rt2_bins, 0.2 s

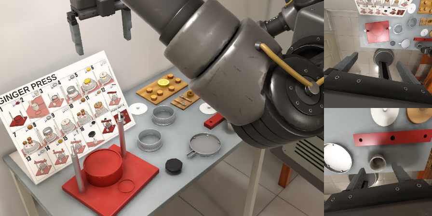R 568 -197 71, 0 0 -100, 34 -94 0, 75. L 547 284 518, 0 0 -100, 0 -100 0, 110. Base. Camera -167 587 909, 67 -43 -61, -55 -83 -2

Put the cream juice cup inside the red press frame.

0 128 128 114 128 128 128 81 128 128 128 128 128 128 0 128 128 128
